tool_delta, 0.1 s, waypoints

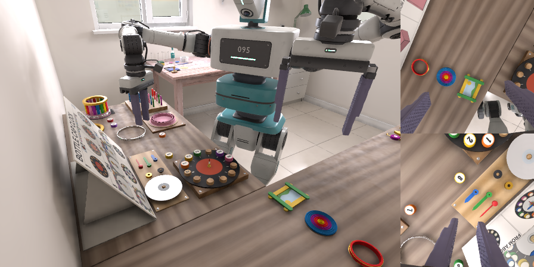R -210 370 763, 1 100 0, -40 0 -92, 33. L 242 221 449, 0 100 0, -91 0 42, 128. Base. Camera 537, 0 49 87, 100 -1 0

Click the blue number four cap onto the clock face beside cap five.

R411504500500499478504 L501500500500500502500 B500500500
